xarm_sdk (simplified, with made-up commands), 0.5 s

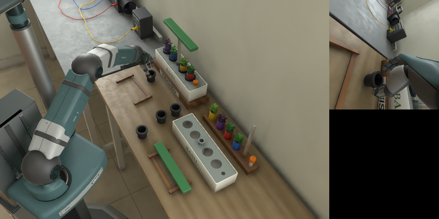R -70 731 67, 27 18 -95, -55 83 0, 61, tips 15 10 124, 21 85 125, 4 86 125. Base. Camera 661 -203 1154, -37 54 -76, 82 57 0
arm.set_servo_cartesian([-69.7, 730.8, 66.7, -179.9, 18.8, -146.4])
arm.set_gripper_position(538)
arm.move_thumb(14.9, 9.7, 124.1)
arm.move_index(21.0, 85.1, 125.4)
arm.move_middle(4.0, 85.8, 125.3)
base.move(0.0, 0.0, 0.0)

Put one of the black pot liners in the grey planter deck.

arm.set_servo_cartesian([-70.4, 731.1, 53.8, -179.8, 18.9, -146.5])
arm.set_gripper_position(509)
arm.move_thumb(14.9, 11.7, 124.4)
arm.move_index(21.0, 81.4, 125.4)
arm.move_middle(4.1, 81.3, 125.3)
